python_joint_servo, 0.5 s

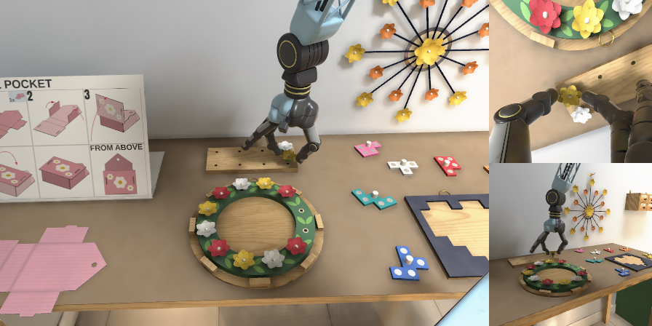R joints 10 43 5 113 -7 23 -30, 663 -53 57, 3 1 -100, 86 50 3, 38, tips 0 -33 176, 30 112 167, 0 29 177, -30 110 169. Torso joints 500. Camera 162 425 593, 64 -43 -64, -56 -83 -1
arm.servo_j([0.170, 0.747, 0.092, 1.977, -0.117, 0.394, -0.520])
arm.gripper.move(0.038)
arm.move_thumb(0.000, -0.033, 0.176)
arm.move_index(0.030, 0.112, 0.167)
arm.move_middle(0.000, 0.029, 0.177)
arm.move_ring(-0.030, 0.110, 0.169)
torso.move(0.500)

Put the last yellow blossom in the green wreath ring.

arm.servo_j([0.101, 0.607, 0.088, 2.180, -0.106, 0.329, -0.454])
arm.gripper.move(0.023)
arm.move_thumb(0.000, -0.028, 0.175)
arm.move_index(0.030, 0.100, 0.174)
arm.move_middle(0.000, 0.022, 0.176)
arm.move_ring(-0.030, 0.108, 0.170)
